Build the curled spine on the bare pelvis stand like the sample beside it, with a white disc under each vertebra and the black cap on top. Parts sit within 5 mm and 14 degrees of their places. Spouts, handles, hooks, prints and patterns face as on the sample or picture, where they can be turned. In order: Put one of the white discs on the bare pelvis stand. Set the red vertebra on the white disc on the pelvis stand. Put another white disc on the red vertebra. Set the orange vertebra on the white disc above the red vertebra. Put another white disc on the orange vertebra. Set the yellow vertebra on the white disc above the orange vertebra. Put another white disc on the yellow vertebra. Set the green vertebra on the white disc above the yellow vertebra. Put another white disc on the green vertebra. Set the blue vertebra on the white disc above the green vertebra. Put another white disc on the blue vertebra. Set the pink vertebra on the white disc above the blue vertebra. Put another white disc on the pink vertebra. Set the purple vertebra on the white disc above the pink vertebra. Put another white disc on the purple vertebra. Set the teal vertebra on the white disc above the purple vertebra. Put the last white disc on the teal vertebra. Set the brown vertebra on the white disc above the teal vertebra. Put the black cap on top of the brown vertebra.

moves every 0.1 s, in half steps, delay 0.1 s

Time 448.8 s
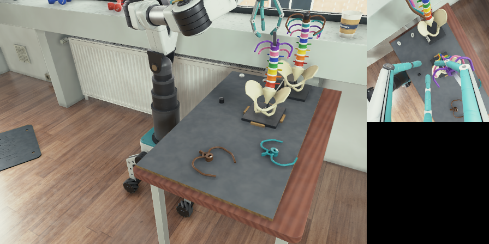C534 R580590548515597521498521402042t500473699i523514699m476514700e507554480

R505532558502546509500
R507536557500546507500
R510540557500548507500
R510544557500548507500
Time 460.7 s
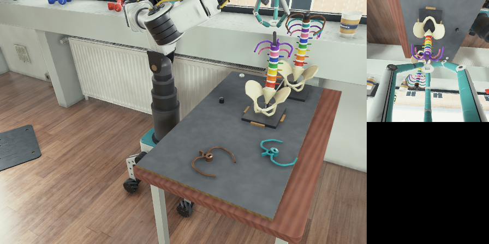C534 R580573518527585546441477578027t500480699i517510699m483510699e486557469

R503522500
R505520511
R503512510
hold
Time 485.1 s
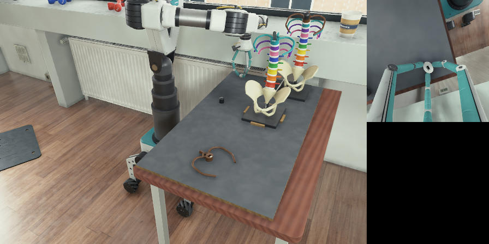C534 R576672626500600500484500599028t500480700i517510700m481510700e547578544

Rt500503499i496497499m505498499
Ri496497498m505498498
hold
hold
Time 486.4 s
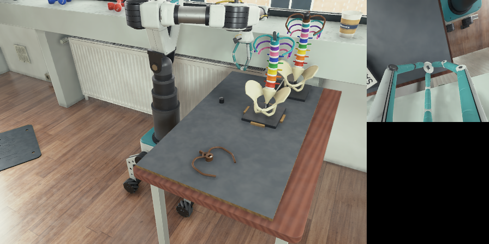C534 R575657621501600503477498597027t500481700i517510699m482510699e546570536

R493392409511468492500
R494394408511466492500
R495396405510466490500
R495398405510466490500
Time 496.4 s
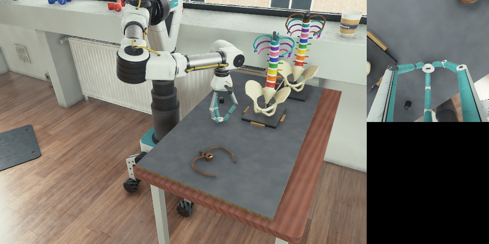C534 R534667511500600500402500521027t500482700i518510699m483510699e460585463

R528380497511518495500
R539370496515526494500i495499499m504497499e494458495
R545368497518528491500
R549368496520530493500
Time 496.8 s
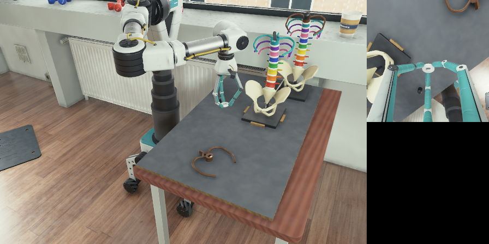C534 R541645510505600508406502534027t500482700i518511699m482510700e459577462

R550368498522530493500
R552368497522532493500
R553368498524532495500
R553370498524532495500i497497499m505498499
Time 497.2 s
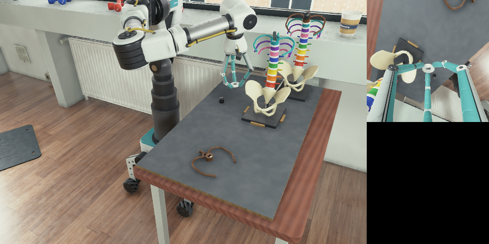C534 R549625510510598518413500549027t500482700i517511699m482510700e461573462

R556372501525532497500e530468503
R558374502525532497500e536464506
R561374505526532498500
R563376508526532498500
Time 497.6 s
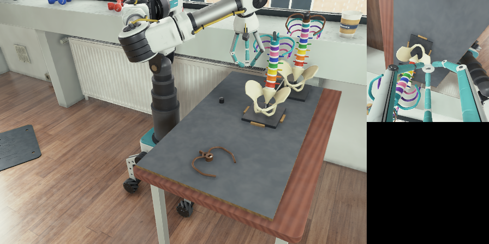C534 R559603510517594530423493564027t500482700i518510699m483510700e467567463

R565380512527530500500
R564390513526528501500i495500499
R561402515524526502500
R552422517520522500500
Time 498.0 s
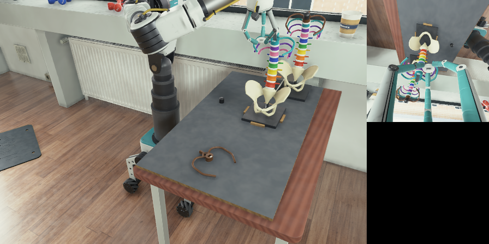C534 R570583512523589541436482574026t500483700i518510699m482510700e476561465

R544442520516518501500
R535472521510512500500
R529496523507508500500
R518512521
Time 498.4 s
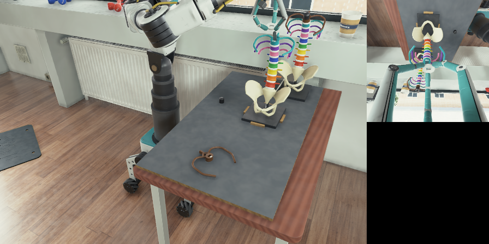C534 R578574515526585546443475578026t500483700i518510699m482510700e483558468

R510516517
R504510512
hold
hold
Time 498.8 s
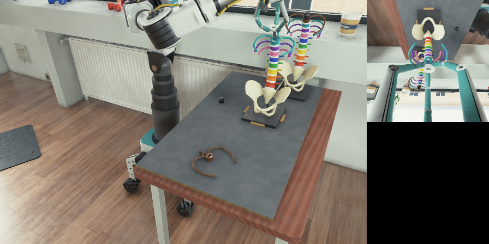C534 R580577518527584547444474579026t500483700i518510699m482510700e485559468

hold
hold
hold
R498498504
hold
R498500504
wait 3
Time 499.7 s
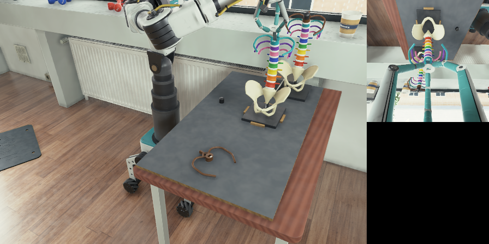C534 R580577518527584547444474579026t500483700i518510699m482510700e485560468

R501500504497500502500
R505502506495500504500
R506506508495498504500
R505508511
R504510509
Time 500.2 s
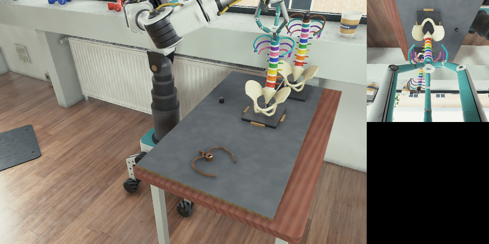C534 R581578518526585545445474579026t500483700i518510699m482510700e486559469

R503510510
R504512512
R505514514497500500500
R507520517494500502500
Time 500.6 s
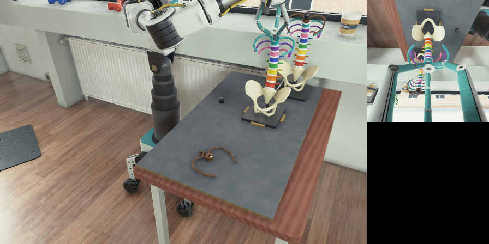C534 R581580519525586545444475579026t500483700i518510699m482510700e487560469

R510524520491500504500
R509524523489500505500
R508522521489500505500
R505518516491500504500
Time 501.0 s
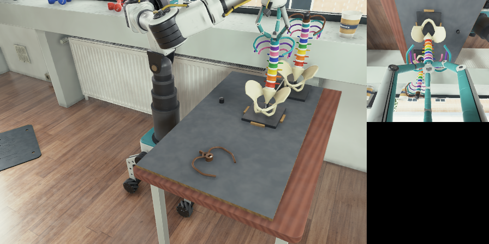C534 R583584522523588542445477580026t500483700i518510699m482510700e489560470

R504512512
R502508509497500502500
hold
hold
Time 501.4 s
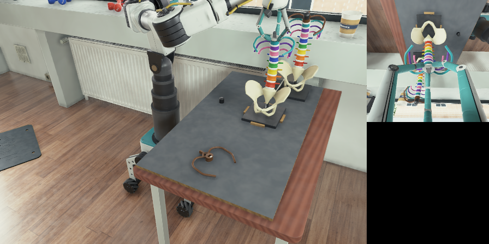C534 R584587523522590538445479581026t500483700i518510699m482510700e491559471

hold
hold
Rt500501500i498500500m503499499
Rt500501500i501500500m501500500
Rt500499500m499500500
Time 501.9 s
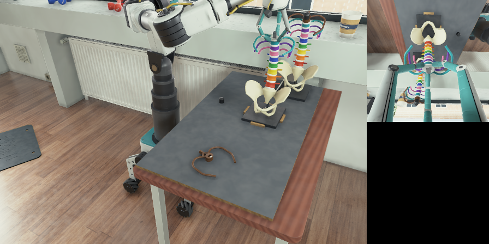C534 R584588523521590538445479581027t500482700i518510700m482510700e492559471

Rt500498500i501501500m499501500
Rt500497500i502502500m498501500
Rt500497500i503502500m498502500
Rt500495500i503502500m498501500
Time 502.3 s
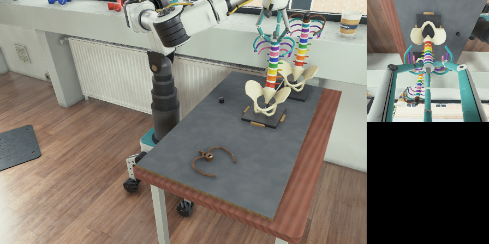C534 R584588523521590538445479581032t500480700i520511700m480511700e492559471

Ri501501500
R501498504
hold
Rm500500499
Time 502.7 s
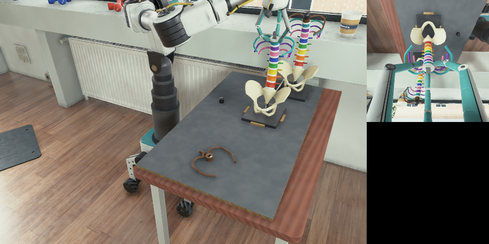C534 R584588523521590538445479581037t500475700i522512700m478512700e492559471

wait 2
R496488498
R490480493
R479478488497500500500
R465486486496498501500
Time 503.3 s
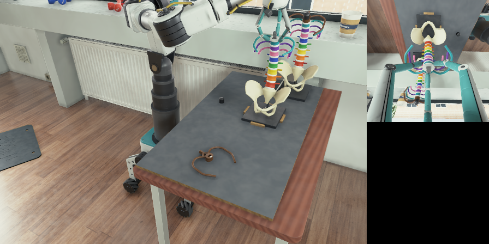C534 R584587523521590538445479581037t500475700i522512700m479512699e491559471

R445506483492496503500
R428526476490496503500e438506476
R417550461488494504500
R412566448486494505500
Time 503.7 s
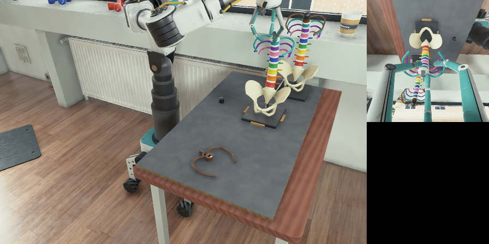C534 R576587519520592535444481581037t500475700i522513700m479512699e485559468

R416578435485494506500
R421582426485494506500
R426582423485494506500
R428582422486494508500
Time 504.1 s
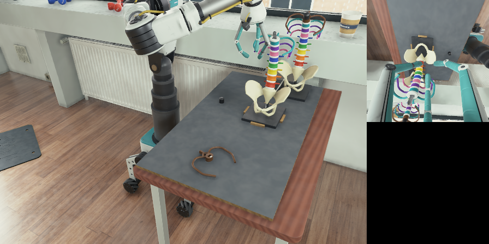C534 R561600508516595528442487580037t500475700i522513700m479512699e470563464

R432584421486494508500
R434586420486494508500
R435586418486494505500
R434586417486494505500
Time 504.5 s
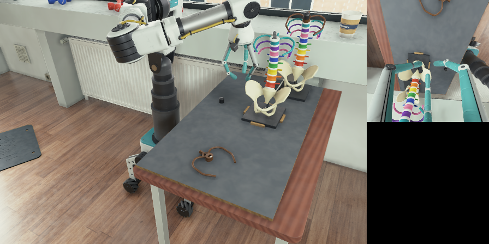C534 R549614494512597521440491579037t500475700i522513700m479512699e457568462

R436584416485494506500
R439586416486494508500
R440588418486496508500
R440588418486496508500
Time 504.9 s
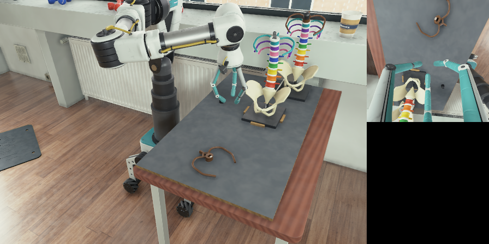C534 R538630479508599513437494577037t500475700i522513700m479512699e445571462

R440588418486496505500
R441588419488494507500
R444586424488494507500
R450580432489496505500
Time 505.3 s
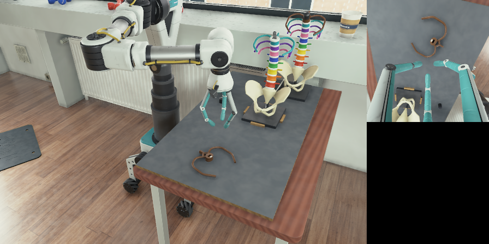C534 R528645464504600507435497576037t500475700i522513700m479512699e436574463

R461570450491496504500
R470560462492498503500
R482544479
R490530490e497498500
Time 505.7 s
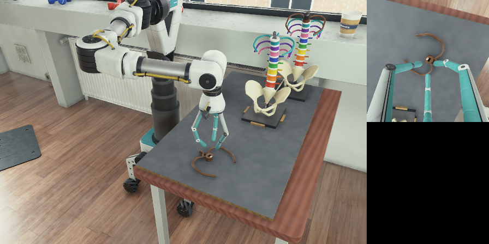C534 R519660452500600501433499574037t500475700i522513700m479512699e432576464

R497514500
hold
hold
hold
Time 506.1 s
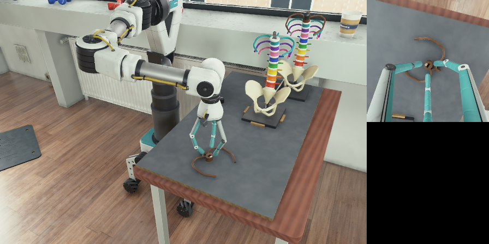C534 R519663451500600500433500574037t500475700i522513700m479512699e432575464

hold
R501502504
R501510504500498500500
R502520506
R501528504
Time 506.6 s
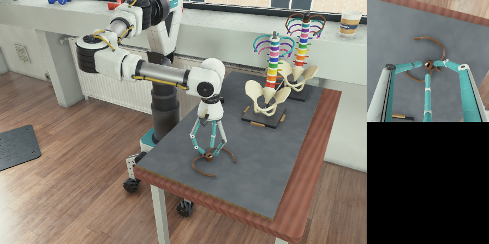C534 R519663452500600500433500574037t500475700i522513700m479512699e432575464

R501530504
R500526503
R500518503
R500510503
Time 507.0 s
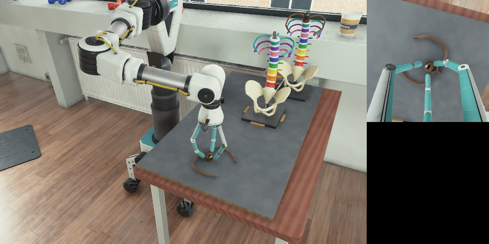C534 R519669452500600500433500574037t500475700i522513700m479512699e433577464

R500504503
hold
hold
hold
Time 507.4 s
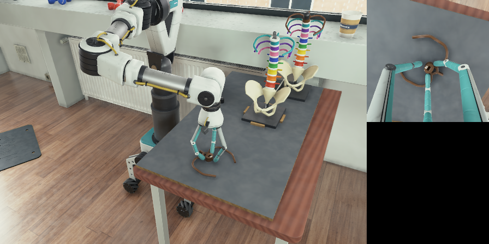C534 R519670452500600500433500574037t500475700i522513700m479512699e433577464

Rt500506500i496498500m504498500
hold
Rt500506500i495497500m504498500
Rt500506500i499500500m500501500
Rt500506500m500501500
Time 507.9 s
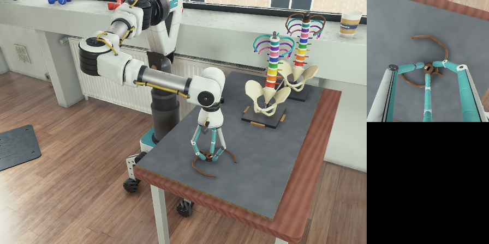C534 R519670452500600500433500574028t500482700i519511700m481510700e433577464

Rt500501499i497499499m502499499
Rt500503498i491494497m508494498
Rt500507497i486491495m513491496
Rt500511497i484491495m516492495
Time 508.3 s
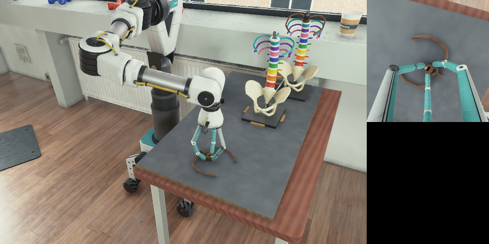C534 R519670452500600500433500574026t500484699i518510699m481510699e433577464

hold
Ri485493495
hold
Ri485492495
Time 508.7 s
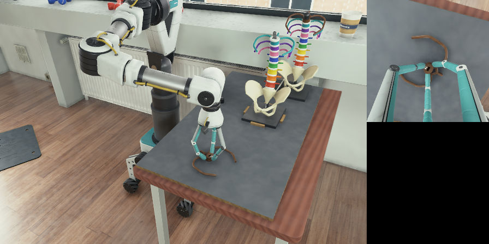C534 R519670452500600500433500574024t500485699i518510699m482510699e433577464

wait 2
R500488503
R500476503
R503452508500502500500
R509430513502506499500
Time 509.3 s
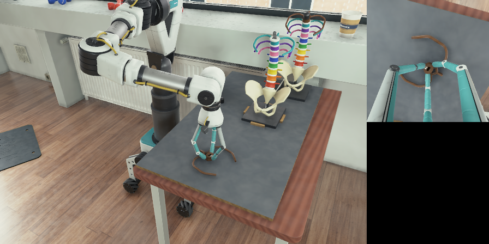C534 R519669452500600500433500574024t500485699i518510699m482510699e433577464

R523408528505516496500
R536394543509524496500
R549388553512532496500
R555390559514534495500
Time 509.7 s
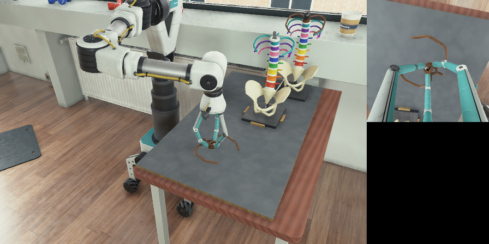C534 R523656455502600502438499579024t500486699i518510699m482510699e433575464

R559392563516538495500
R558394566516538495500
R560394568518538497500
R561396567518538497500e551480495
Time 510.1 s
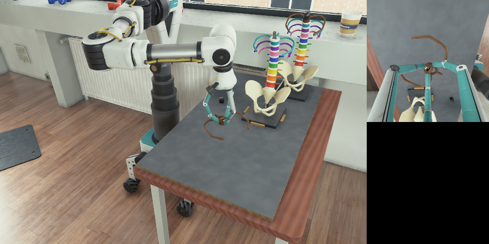C534 R533638466506599510456493590024t500486699i518510699m482510699e439572463

R561396567519540499500e549476496
R561396567519540499500
R562398568520540500500
R562398568520538500500
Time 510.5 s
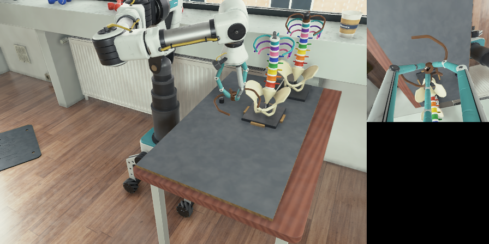C534 R543620477511598519478484596024t500486699i518510699m482510699e449569462

R562398568521538502500i485493495m516493495
R561398569521538502500
R562400571521538502500
R564402570522538503500
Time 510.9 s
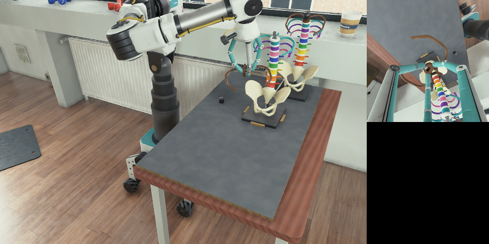C534 R554603489515595527500472596024t500486699i518510699m482510699e460565462

R565402572522538503500
R562404571524538505500
R561408569524536505500
R557416567522532506500
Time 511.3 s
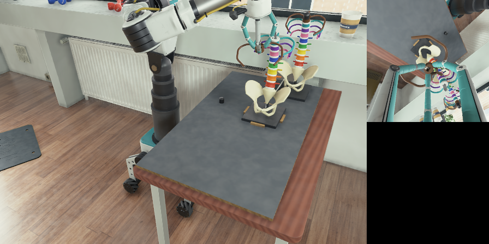C534 R567585503521591537524459588024t500486699i518510699m482510699e475558465

R551432559519528506500
R545450554515522504500e541478515
R534476547511516502500e524488509
R526498538508510501500
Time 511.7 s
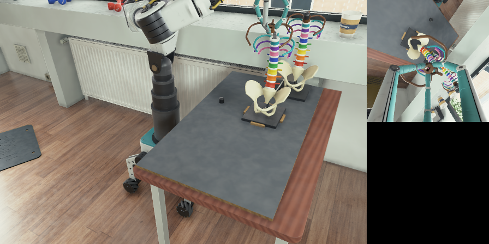C534 R575574512524587542538452579024t500486699i518510699m482510699e482554468

R517510530
R510516520
R504510512500502500500
hold
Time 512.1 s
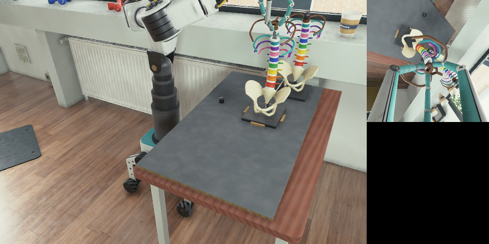C534 R579575517525586544542449575024t500486699i518510699m482510699e484554469

hold
hold
R500498503
hold
R501500504499500498500
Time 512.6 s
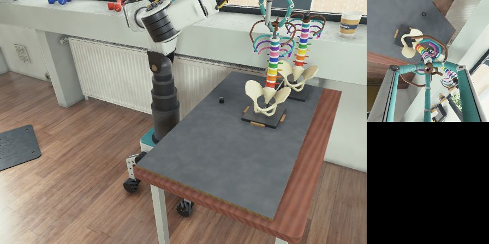C534 R580576517525586544543449575024t500486699i518510699m482510699e484555468

R499502506498504497500t500509497i484494495
R500506507
R502508509
R503512510
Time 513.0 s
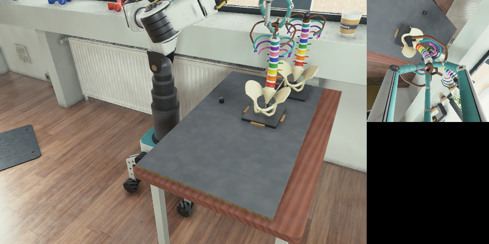C534 R580577518527586543543449575024t500486699i517511699m482510699e483555468

R504514512
R504514512
R505514514
R507518517
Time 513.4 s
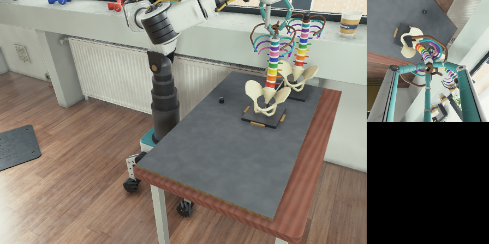C534 R581579519527586543543449575024t500486699i517511699m482510699e484556468

R510524520495500504500
R507524520494500505500
R506520518491500504500i485493495m516494494
R504512512
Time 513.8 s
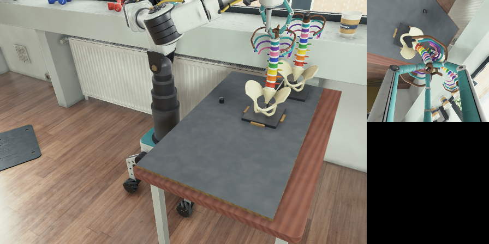C534 R582584522526588541544452576024t500486699i517511699m482510699e486557469

R502504509
hold
hold
hold
hold
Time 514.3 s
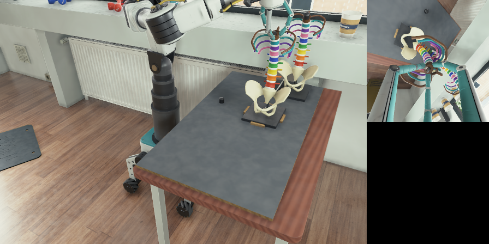C534 R583585522525589539544454577024t500486699i517511699m482511699e487556469

Rt500504499i492497498m508497498
Rt500501500i500500501m500500501
Rt500499500i501500500m499500500
Rt500498500i501501500m499501500
Ri501501499m499501499
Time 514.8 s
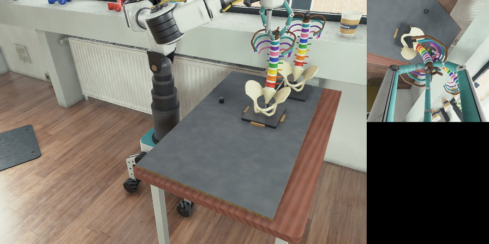C534 R583585522525589539544454577028t500484699i519511700m480511700e487556469

Rt500498500i502502500m498502500
Rt500491500i505503500m495503500
Rt500491500i503501500m496502500
Rm499500500
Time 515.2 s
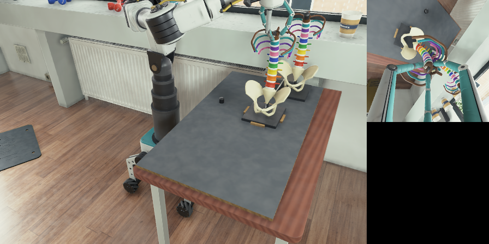C534 R583585522525589539544454577038t500477699i523514700m477514699e487556469

Rt500498500
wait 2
R496490498
R490480497
R477468499497498500500
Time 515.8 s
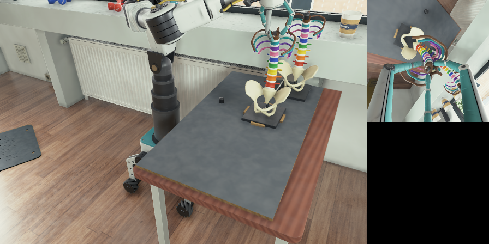C534 R582585522525589539544454577041t500474699i523513700m477514699e487556469

R460464510494494499500
R436468527490486497500
R414478545485480496500
R399498562479474495500
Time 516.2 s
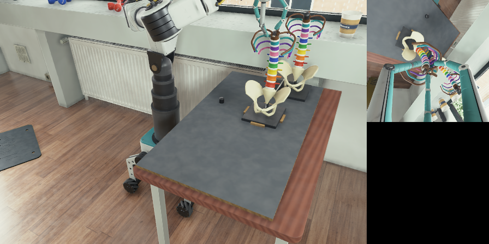C534 R575580524524590537540456580041t500474699i523513700m477513699e484554468

R395518570478470497500
R402546572476466498500
R414570568477464499500
R430594564477464502500
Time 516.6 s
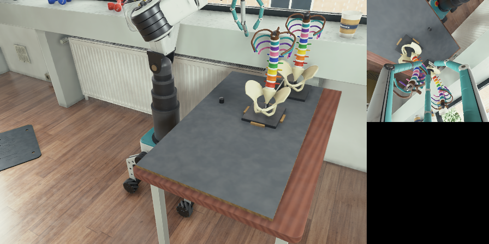C534 R558584534521593529524467591041t500474699i523513700m477513699e478553467

R444610559478464504500
R457620554479466505500e518528501
R467626549479468505500
R473628545480470507500
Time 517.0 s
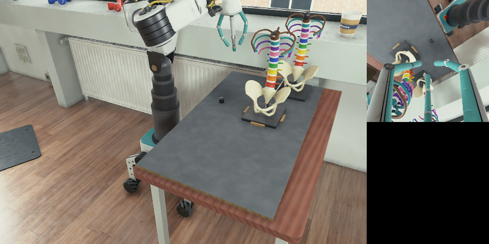C534 R548603543515597520505479598041t500474699i523513700m477513699e479557466

R478630541482470506500
R481632539483470507500
R483634537485470506500
R484634536485472506500
